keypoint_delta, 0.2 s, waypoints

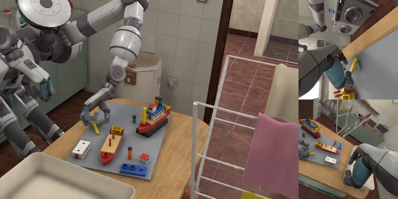R -365 631 1110, 0 100 0, 90 -1 -43, 12, tips 24 35 133, 26 82 136, 9 54 93. L -179 851 1296, 22 71 -67, 95 0 30, 16, tips 24 -33 133, 25 -84 135, 9 -54 93. Camera 891, 3 48 88, 100 -7 0

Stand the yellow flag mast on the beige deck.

R500500500496500502504500498t500500500i500500499m500500500 L497503496507501505499500500t500501500i500500500m500500500
